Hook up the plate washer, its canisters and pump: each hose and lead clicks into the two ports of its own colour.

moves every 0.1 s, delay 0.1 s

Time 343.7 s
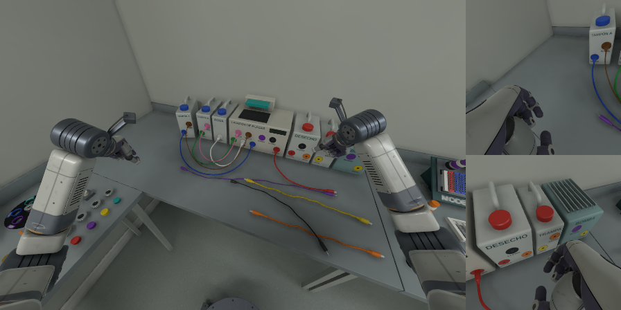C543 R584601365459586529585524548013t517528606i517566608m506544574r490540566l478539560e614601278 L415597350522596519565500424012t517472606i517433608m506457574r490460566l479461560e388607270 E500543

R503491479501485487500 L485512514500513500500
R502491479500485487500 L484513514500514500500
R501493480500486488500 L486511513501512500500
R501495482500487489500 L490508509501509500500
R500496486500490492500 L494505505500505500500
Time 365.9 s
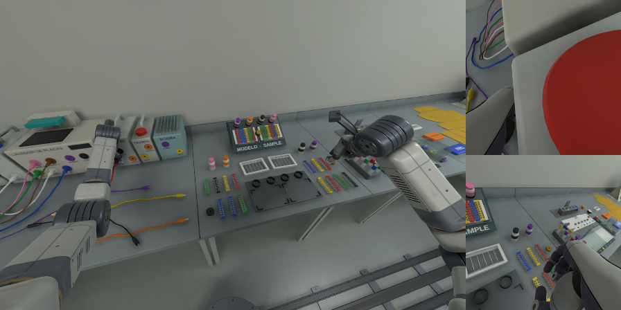C543 R586596350478596519567500575013t517528606i517566608m506544574r490540566l478539560e626593267 L361636379508596528593482533000t514462605i518440608m507455563r490457556l478459551e405599295 E500543

hold
Lt505480487i505523484
L499499498t501494497i501508497
Lt500501500i500499500
L500499498t500503500i499497500
L500500498t500505500i499495499m500500501
Lt501509501i499492499m500501505r500500503l500501504
Lt502508501i499494499m500500506r500502506l500501503
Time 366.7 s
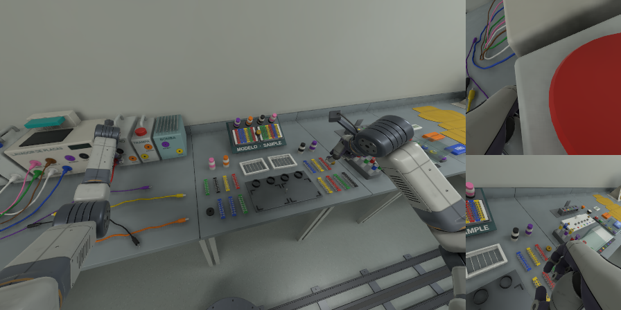C543 R586596350478596519567500575013t517528606i517566608m506544574r490540566l478539560e626593267 L361636379508596528593482533005t514466605i518437608m507455563r490457556l478459551e405600295 E500543

Lt503504501i500498500m500500506r500504505l501502506
Lm500500506r500502505
Lm500501505r500499503l500500503
Lr500499503l500500502
Lr500500502l500500502
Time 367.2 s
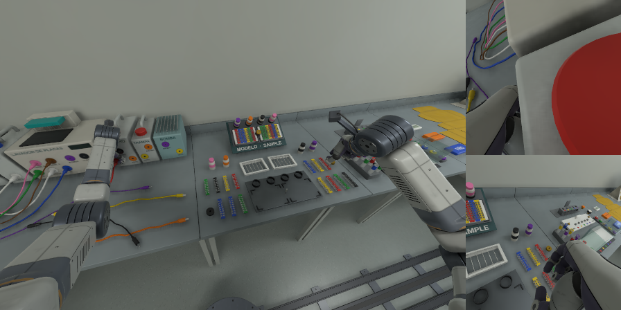C543 R586596350479596519567500575013t517528606i517566608m506544574r490540566l478539560e626593267 L361636379508596529593482533014t517473606i517433608m507456572r490459563l479461558e405600294 E500543

L500499499
L500495497m500500501r500501501
L501489493500501500500
L501482487500504501500r500500501
L503478481500507501500
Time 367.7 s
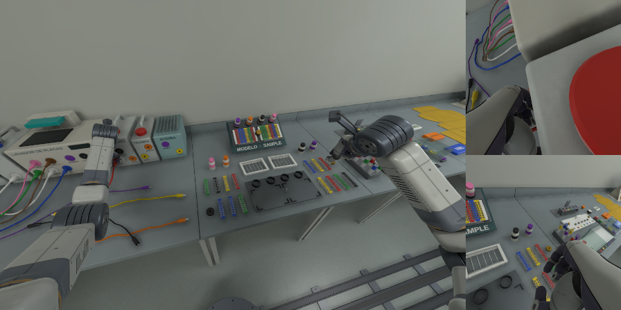C543 R586596350478596519567500575013t517528606i517566608m506544574r490540566l478539560e626593267 L361633377508596528593483532013t517473606i517433608m507456574r490460566l478461560e405601293 E500543

L505476477500512501500
L508475474500515501500
L512476474500518501500
L517480477500519502500
L522484480500520502500
